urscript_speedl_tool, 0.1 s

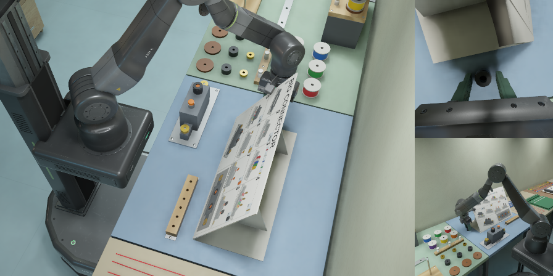R 202 1166 883, -9 98 -19, -90 0 43, 44. Base. Camera 1188, 0 83 56, 100 0 0

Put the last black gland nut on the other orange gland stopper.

speedl(in_tool([0.000, 0.000, 0.000, 0.00, 0.00, 0.00]), a=5)
rq_move(247)
set_base([0.000, 0.000, 0.00])
